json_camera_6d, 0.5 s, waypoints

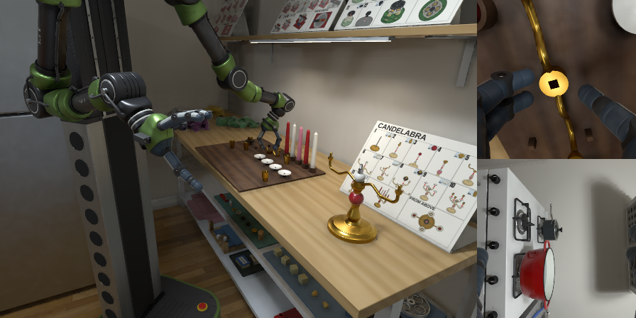R -76 -13 575, 81 33 -48, 12 -90 -42, 126, tips 0 -75 146, 12 74 147, -12 74 147. L 156 -63 1537, 0 93 36, -99 4 -12, 40, tips 0 29 146, 12 -28 147, -12 -28 146. Base. Camera 535, 0 -93 -36
{"right": {"position": [-0.076, -0.013, 0.575], "rotation": [0.569, -0.289, 0.770, 0.116, -0.899, -0.423], "gripper": 0.126, "thumb": [0.000, -0.075, 0.146], "index": [0.012, 0.074, 0.147], "middle": [-0.012, 0.074, 0.147]}, "left": {"position": [0.156, -0.063, 1.537], "rotation": [0.124, 0.354, -0.927, -0.992, 0.042, -0.116], "gripper": 0.040, "thumb": [0.000, 0.029, 0.146], "index": [0.012, -0.028, 0.147], "middle": [-0.012, -0.028, 0.146]}, "base": [0.000, 0.000, 0.000]}

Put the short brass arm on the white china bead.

{"right": {"position": [-0.076, -0.013, 0.575], "rotation": [0.569, -0.289, 0.770, 0.115, -0.899, -0.422], "gripper": 0.126, "thumb": [0.000, -0.075, 0.146], "index": [0.012, 0.074, 0.147], "middle": [-0.012, 0.074, 0.147]}, "left": {"position": [0.158, -0.045, 1.543], "rotation": [0.115, 0.360, -0.926, -0.993, 0.047, -0.105], "gripper": 0.006, "thumb": [0.000, 0.004, 0.138], "index": [0.012, -0.008, 0.142], "middle": [-0.012, -0.009, 0.142]}, "base": [0.000, 0.000, 0.000]}
